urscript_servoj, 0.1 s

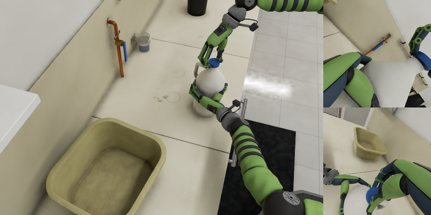R joints 21 37 42 67 -22 58 -34, 725 -206 271, 0 0 -100, 69 73 0, 43, tips 15 8 146, 23 66 144, 5 65 144. L joints 9 74 48 92 -12 -37 29, 728 -211 142, 22 -97 -7, -97 -22 0, 107, tips 15 27 141, 23 -96 145, 7 -96 146. Torso joints 474. Camera 652 682 1039, 19 -61 -77, -95 -31 0
servoj([0.3649, 0.6460, 0.7299, 1.1756, -0.3920, 1.0162, -0.5916]) # right
rq_move(163) # right
set_thumb([0.015, 0.008, 0.146]) # right
set_index([0.023, 0.066, 0.144]) # right
set_middle([0.005, 0.065, 0.144]) # right
servoj([0.1582, 1.2899, 0.8372, 1.6126, -0.2011, -0.6476, 0.4984]) # left
rq_move(23) # left
set_thumb([0.015, 0.027, 0.141]) # left
set_index([0.023, -0.096, 0.145]) # left
set_middle([0.007, -0.096, 0.146]) # left
set_torso([0.474])

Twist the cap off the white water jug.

servoj([0.3631, 0.7771, 0.8292, 0.9801, -0.3532, 1.2756, -0.9428]) # right
rq_move(195) # right
set_thumb([0.016, 0.025, 0.148]) # right
set_index([0.021, 0.052, 0.140]) # right
set_middle([0.006, 0.058, 0.141]) # right
servoj([0.1595, 1.2907, 0.8375, 1.6137, -0.2043, -0.6464, 0.4986]) # left
rq_move(55) # left
set_thumb([0.015, 0.005, 0.146]) # left
set_index([0.021, -0.072, 0.145]) # left
set_middle([0.006, -0.081, 0.144]) # left
